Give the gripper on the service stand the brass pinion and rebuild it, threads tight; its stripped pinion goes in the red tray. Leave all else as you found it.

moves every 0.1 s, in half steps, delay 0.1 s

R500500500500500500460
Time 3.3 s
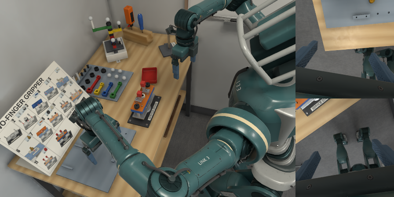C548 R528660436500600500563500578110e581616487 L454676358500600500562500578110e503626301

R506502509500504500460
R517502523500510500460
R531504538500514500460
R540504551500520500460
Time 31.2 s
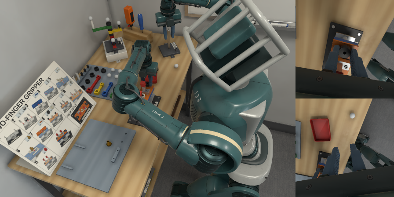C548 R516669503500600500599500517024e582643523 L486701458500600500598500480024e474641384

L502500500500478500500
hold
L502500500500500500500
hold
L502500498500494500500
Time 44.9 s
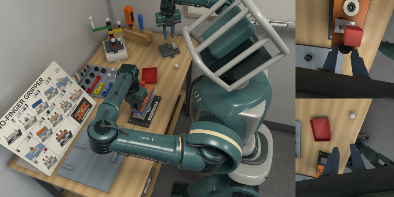C548 R516669503500600500599500517024e582643523 L473702422500600500591500457028e460641349

L515498540
L518498529
L517500503
L503500475
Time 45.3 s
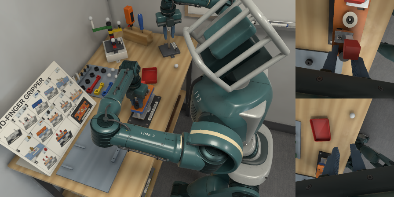C548 R516669504500600500599500517024e582643523 L475702428500600499591500457028e461640354

L487500460
L484500471
L485500495
L497500523
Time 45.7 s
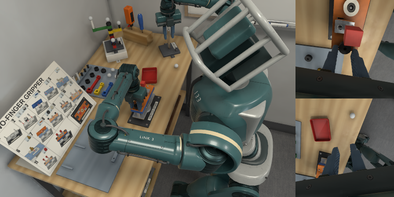C548 R516669503500600500599500517024e582643523 L473702422500600500590500457028e460641349

L513500540
L518500529
L517500503
L503500475e497494474
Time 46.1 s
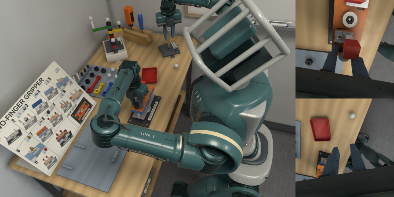C548 R516669504500600500599500517024e582643523 L475702428500600499590499457028e461641354

L489500459e496492460
L484500471
L484500491
L488500503
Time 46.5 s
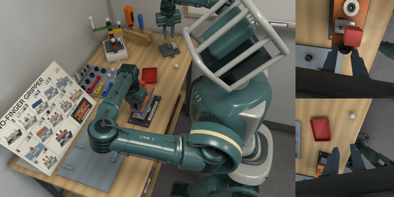C548 R516669503500600500599500517024e582643523 L473702422500600500591500457028e460640349

hold
hold
L505500523
L515500540
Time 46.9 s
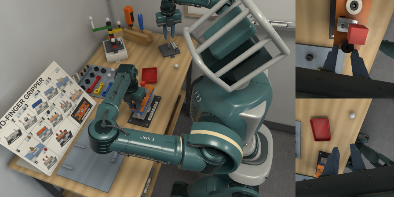C548 R516669503500600500599500517024e582643523 L472702422501600499590499457028e460641349

L519500531502498502500
L517500504
L503498475
L489498459
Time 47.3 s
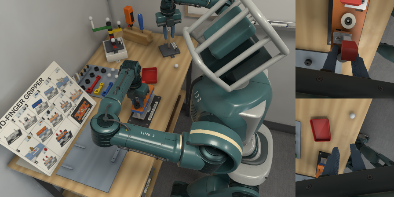C548 R516669504500600500599500517024e582643523 L475702427500600500591500458028e461641354

L484500471
L485500495
L497500525
L515500540e507496541
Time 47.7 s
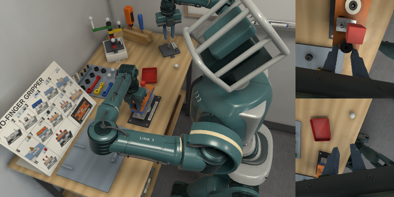C548 R516669503500600500599500517024e582643523 L472702423500600500591500458028e460641349

L518500529e506492529
L517500503
L503500475
L489498459
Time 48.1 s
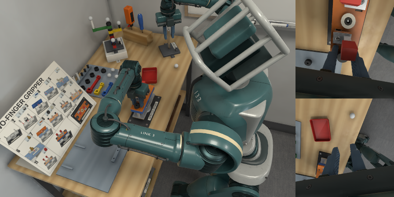C548 R516669504500600500599500517024e582643523 L475702427500600500591500458029e461640354

L484498471
L485500495
L497500523
L515500540
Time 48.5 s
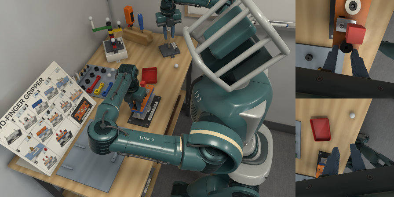C548 R516669503500600500599500517024e582643523 L472702423500600500591500458028e460641349

L518500529
L515500503
L503498475e499488476
L489498459e496492460
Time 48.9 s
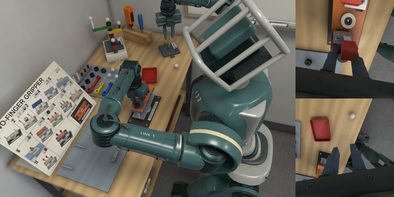C548 R516669504500600500599500517024e582643523 L475702427500600500591500458028e461641354

L484500471
L485500495
L497500523
L515500540
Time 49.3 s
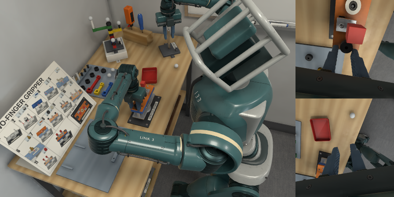C548 R516669503500600500599500517024e582643523 L472702423500600500591500458028e460640349

L518500529
L517500503
L503500475
L489498459
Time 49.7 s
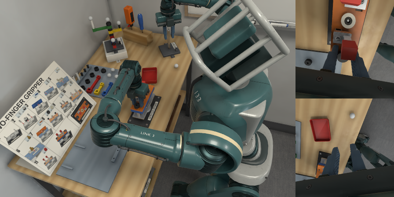C548 R516669504500600500599500517024e582643523 L475702427500600500591500458028e461641354

L484498471
L485500495
L499500523e505494523
L513500540
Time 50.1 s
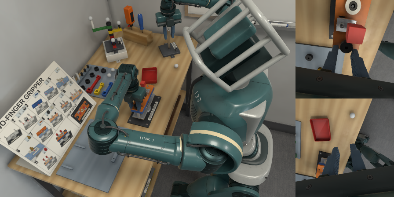C548 R516669503500600500599500517024e582643523 L472702423500600500591500458028e460641349

L509500533
hold
L495500505
hold
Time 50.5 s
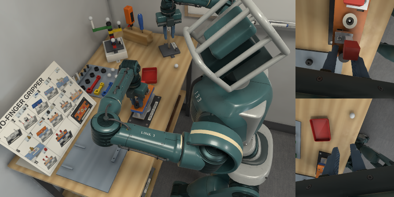C548 R516669503500600500599500517024e582643523 L475702428501600499591499458028e461640355

L497500503
L503500497
L510500490
L502500473
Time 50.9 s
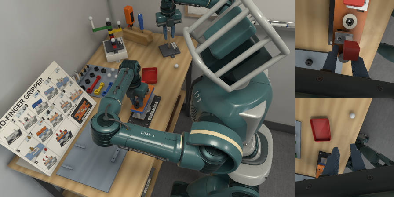C548 R516669503500600500599500517024e582643523 L475702428500600500591500458028e461640354

L490500461
L484500471
L485500495
L497500523
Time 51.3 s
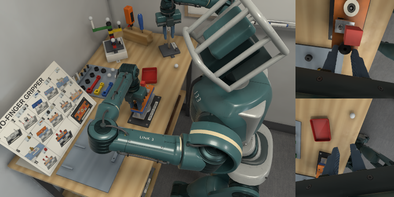C548 R516669503500600500599500517024e582643523 L473702422500600501591500458028e460641349

L515500540
L518500529
L517500503
L503500475e497492476
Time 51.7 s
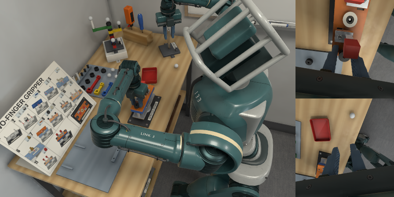C548 R516669504500600500599500517024e582643523 L475702428500600500591500458028e461641354

L489498459e496492462
L484498471
L485500495
L497500523
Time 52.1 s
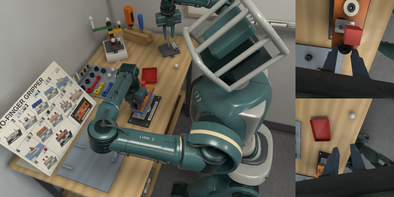C548 R516669503500600500599500517024e582643523 L473702422500600501591500458028e460640349

L513500540
L518500529
L517500503
L503500475
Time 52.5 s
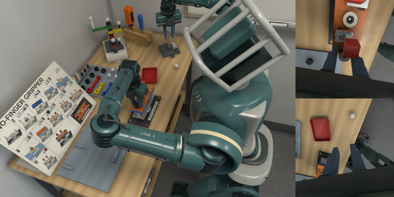C548 R516669504500600500599500517024e582643523 L475702428500600500591500458028e461641354

L489500459
L484500471
L485500495
L497500525e505492525
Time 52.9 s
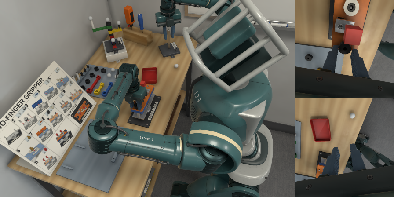C548 R516669503500600500599500517024e582643523 L473702422500600501591500458028e460641349

L515500540e507496541
L518500527e506496527
L515500505e501498506
L503500487e498500490
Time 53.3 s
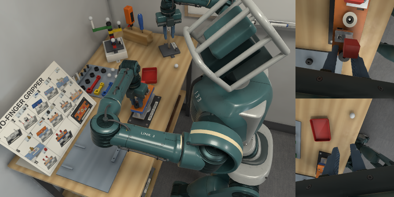C548 R516669504500600500599500517024e582643523 L475702428500600500591500458028e461640354

L490498482500508500500e496502482
L491498486498546500500e497504486
L495500495498586500500e497510495
L500502500500606498500
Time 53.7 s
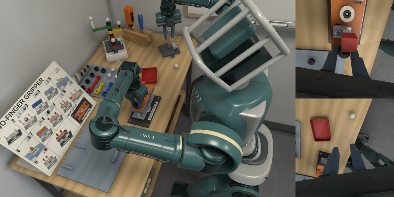C548 R516669503500600500599500517024e582643523 L474701425500600500583500445028e460640352

L500500500500602498500
L500500498500562500500
L500500500500522502500
hold
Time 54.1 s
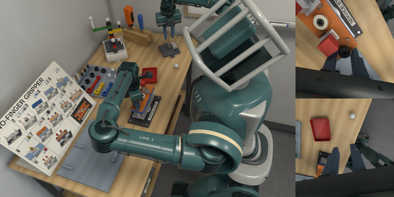C548 R516669503500600500599500517024e582643523 L474701425500600500531500405028e460644351

hold
L500500500500498500493
hold
hold
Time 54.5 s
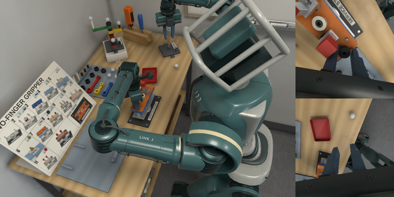C548 R516669503500600500599500517024e582643523 L474702425500600501530501405024e460644351

hold
L500500500500492500500e502492502
L500500498500454500500e502490502
L500500498500414500500
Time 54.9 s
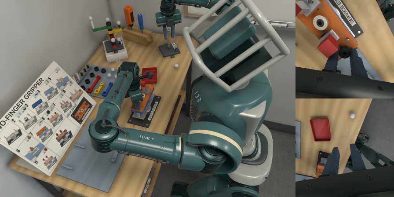C548 R516669503500600500599500517024e582643523 L474702425500600500537501407024e460643351

L500500498500394500500e502488502
L500500498500390500500
L500500498500390500500e504482501
L500500498500390500500
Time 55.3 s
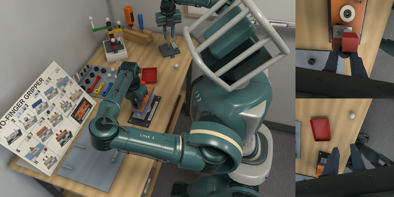C548 R516669504500600500599500517024e582643523 L474702425500600500592500460024e460641352

L500500498500390500500e504482501
L500500498500404500510
L500500498500482500506
L500500500500566500500
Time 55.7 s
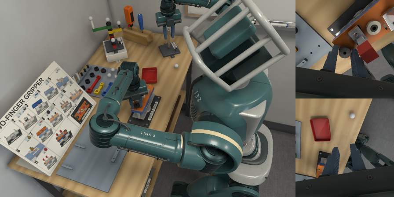C548 R516669503500600500599500517024e582643523 L474702425500600500596500529031e461637352

L500500500500602500500e498512498
L502500500500610500500
L500498500500610500500
L500500500498610500500e497514503
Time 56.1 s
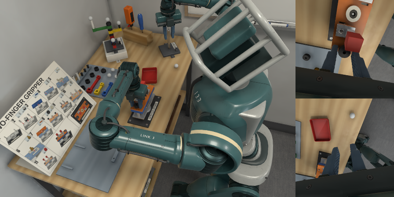C548 R516669503500600500599500517024e582643523 L474701425500600500589500455030e460640351

L500502502498610500500
L500500502500594500490e498508502
L500500500500516500500
L500500500500434500500
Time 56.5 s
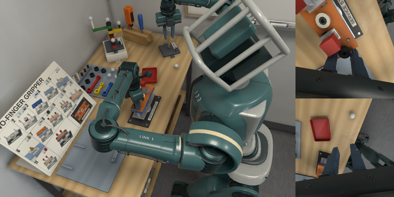C548 R516669503500600500599500517024e582643523 L474702425500600500540500408025e460643351

L500500498500398500500e504484499
L500500498500392500500
L500500498500390500500
L500500498500390500500e504482499
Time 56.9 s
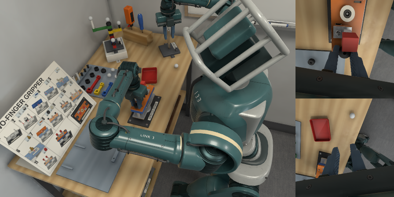C548 R516669504500600500599500517024e582643523 L474701425500600500592500460024e460641352

L500500498500390500500
L500500500500406500510
L500500500500484500505
L500500500500566500500e498506500
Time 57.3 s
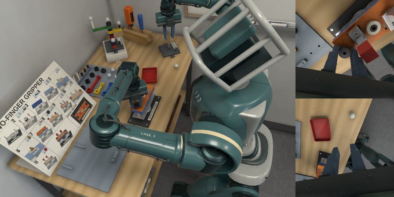C548 R516669503500600500599500517024e582643523 L474702425500600500596500528029e461638352

L500500500500602500500
L502500500500610500500
L500500500498610500500e498510500
L500500500498602500500
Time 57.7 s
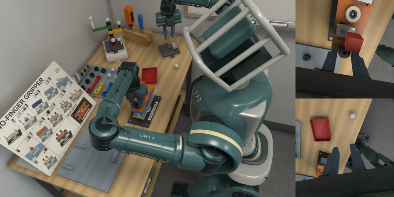C548 R516669503500600500599500517024e582643523 L474701425500600500589500455029e460641351

L500500500500564500500
hold
hold
hold
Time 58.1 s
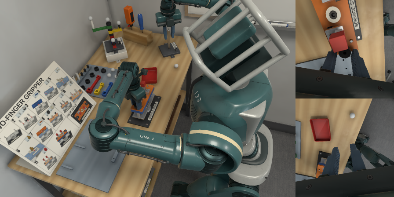C548 R516669503500600500599500517024e582643523 L474701425500600500566500425029e460642351

L500500500500546500500
L500500500500578500491
L500500500500516500500e500498502
L500500500500434500500
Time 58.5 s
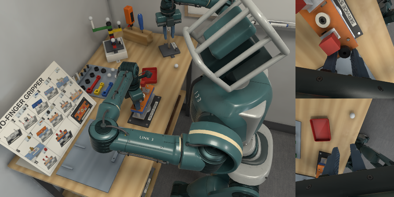C548 R516669503500600500599500517024e582643523 L474702425500600500540500408025e460643351

L500500500500398500500
L500500500500390500500e504484501
L500500500500390500500
L500500500500390500500
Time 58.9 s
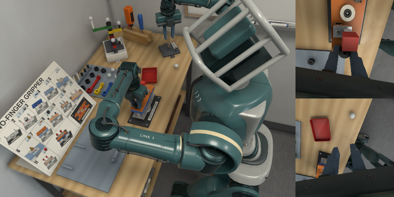C548 R516669503500600500599500517024e582643523 L474701425500600500592500461024e460641351

L500498500500390500500e504482501
L500498500500406500510
L500500500500484500506
L500500500500566500500
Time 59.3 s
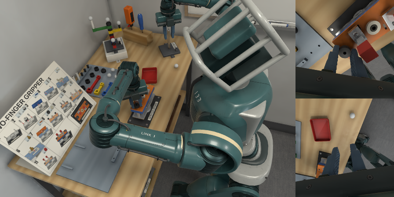C548 R516669503500600500599500517024e582643523 L474701425500600500596500529029e461637352

L500500500500602500500e498510498
L500500500500610500500
L500500500500610500500
L500502500498610500500e496514501
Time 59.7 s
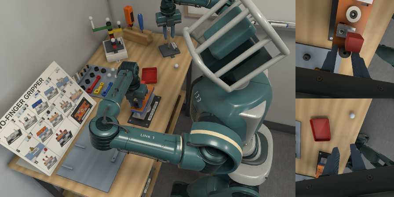C548 R516669503500600500599500517024e582643523 L474701425500600500589500455030e460640351

L500502500498610500500
L502500500500594500490
L500500500500516500500e500502498
L500500500500434500500
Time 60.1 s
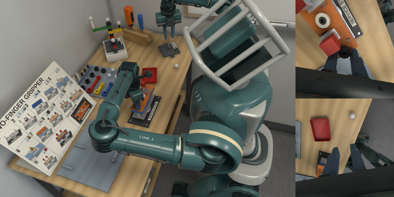C548 R516669503500600500599500517024e582643523 L474701425500600500540500408024e460644351

L500500500500398500500e504482499
L500500500500392500500
L500500500500390500500
L500500498502390500500e504484499
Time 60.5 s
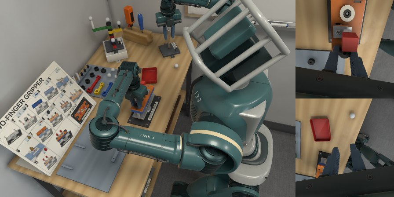C548 R516669503500600500599500517024e582643523 L474701425500600500592500460024e460641352

L500500498502390500500
L500498500500398500500
L500496500498436500500
L500496498500478500500
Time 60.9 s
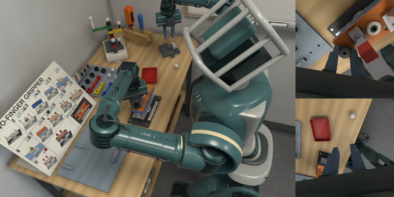C548 R516669503500600500599500517024e582643523 L474701425500600500594500535024e461638352

L500494498
L500494500
hold
hold
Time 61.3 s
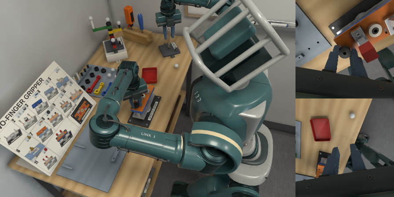C548 R516669503500600500599500517024e582643523 L474700425500600500592500539024e461637351

hold
L495484495
L487470488
L470478476500508500500e500486471
L455494463498518500500
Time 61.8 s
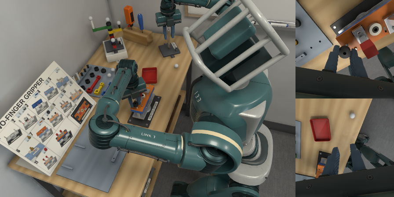C548 R516669503500600500599500517024e582643523 L473697424500600500592500539024e461636350

L450504459500526500500
L452508459500532500500
L453508461498534500500
L453508461498536500500
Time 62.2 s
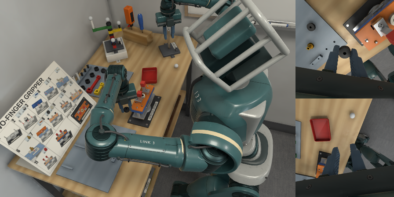C548 R516669503500600500599500517024e582643523 L462697415500600500598500521024e460637340

L455512461500536500500
L458518464500536500500
L470536476500536500500
L483550487500536502500
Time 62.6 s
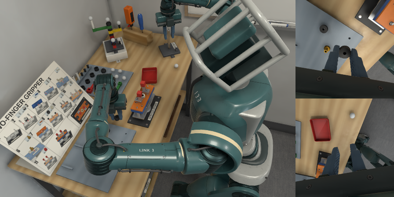C548 R516669503500600500599500517024e582643523 L452700407501600500600499493024e459641333

L494558493498536502500e496526499
L500560498498534500500e497522503
L500560500500528500500e497526503
L500558500500520500500e497528503
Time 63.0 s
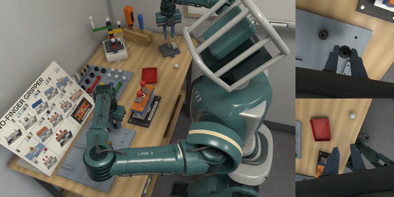C548 R516669503500600500599500517024e582643523 L450712405500600500594500467024e458647332

L500548500500512500500e498522500
L500538500e498518502
L500528502e499512504
L500520500500498500512
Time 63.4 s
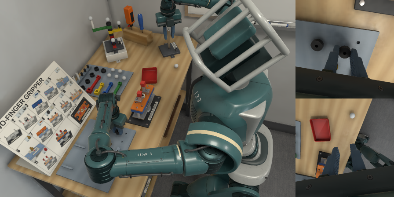C548 R516669503500600500599500517024e582643523 L450723405500600500590500457024e458652332

hold
hold
hold
hold
hold
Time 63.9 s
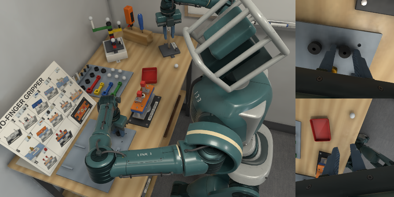C548 R516669503500600500599500517024e582643523 L450725405500600500591500458036e458653333

hold
L500482500
L502462502500500500536
L507442505
L514430507
